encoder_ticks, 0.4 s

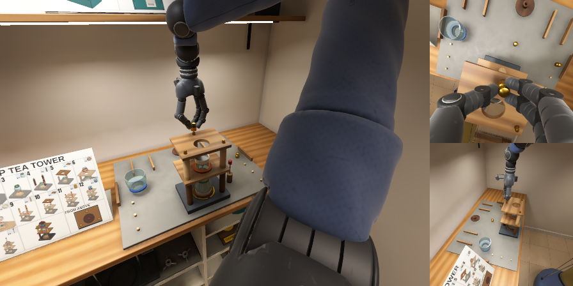R joints 6 132 -13 118 -65 34 -132, 493 -649 1143, 0 0 -100, -34 -94 0, 10, tips 0 -16 175, 15 16 177, -15 16 177. Torso joints 645. Base. Head -62 32. Camera 95 -88 1483, 40 -75 -53, -88 -47 0
2121,3546,1901,3386,1311,2432,547,10,0,-16,175,15,16,177,-15,16,177,645,0,0,2048,1342,2411

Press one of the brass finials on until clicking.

2106,3549,1907,3396,1312,2412,558,0,0,6,164,15,-2,169,-15,-2,169,645,0,0,2048,1344,2412
